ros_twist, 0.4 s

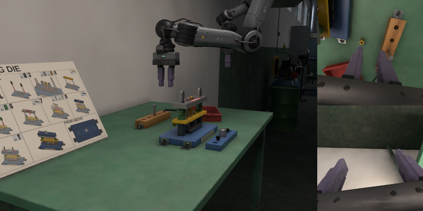R 245 -306 1067, 0 0 -100, 0 100 0, 94. L 439 430 1026, 0 0 -100, 98 -21 0, 30. Base. Camera 139 1605 1160, 27 -95 -18, -96 -27 0

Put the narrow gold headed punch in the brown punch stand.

right_twist: {linear: {x: 0.000, y: 0.000, z: 0.000}, angular: {x: 0.00, y: 0.00, z: 0.00}}
right_gripper: {position: 0.094}
left_twist: {linear: {x: -0.161, y: 0.152, z: 0.025}, angular: {x: 0.00, y: 0.00, z: 0.00}}
left_gripper: {position: 0.030}
cmd_vel: {linear: {x: 0.000, y: 0.000}, angular: {z: 0.000}}
